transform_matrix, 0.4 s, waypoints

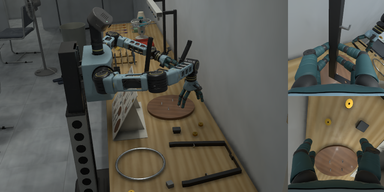R 539 -139 145, 0 0 -100, -94 -35 0, 112, tips 19 -66 131, 19 66 131, -19 66 131, -19 -66 131. L 538 193 219, 65 -71 -27, -59 -69 41, 11, tips 18 9 125, 19 -18 133, -19 -20 133, -19 7 125. Base. Camera 118 -1718 1025, 9 89 -46, 99 -13 -5
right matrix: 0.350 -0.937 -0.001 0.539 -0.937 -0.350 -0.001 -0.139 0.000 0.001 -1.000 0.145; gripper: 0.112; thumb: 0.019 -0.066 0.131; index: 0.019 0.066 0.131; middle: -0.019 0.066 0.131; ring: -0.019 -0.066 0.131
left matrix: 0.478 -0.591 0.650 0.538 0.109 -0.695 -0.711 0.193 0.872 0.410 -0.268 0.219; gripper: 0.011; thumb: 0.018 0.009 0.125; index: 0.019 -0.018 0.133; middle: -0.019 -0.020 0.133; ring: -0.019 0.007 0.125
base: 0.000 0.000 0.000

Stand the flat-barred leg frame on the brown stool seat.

right matrix: 0.350 -0.937 0.003 0.538 -0.937 -0.350 0.002 -0.139 -0.001 -0.003 -1.000 0.146
left matrix: 0.341 -0.580 0.740 0.541 0.146 -0.745 -0.651 0.181 0.929 0.330 -0.169 0.196; gripper: 0.000; thumb: 0.019 -0.022 0.103; index: 0.019 0.036 0.079; middle: -0.019 0.036 0.078; ring: -0.019 -0.034 0.078
